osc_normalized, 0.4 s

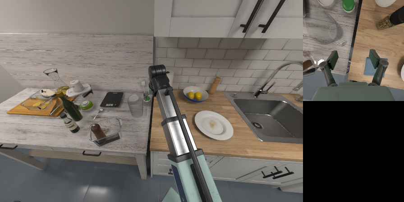R 397 569 167, 17 26 -95, 78 -62 -2, 86. Base. Camera 16 227 600, 55 51 -66, 68 -73 0

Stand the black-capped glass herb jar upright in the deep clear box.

[0.519, -0.155, 0.000, -0.042, 0.011, -0.092, -0.78, 0.000, 0.000, 0.000]
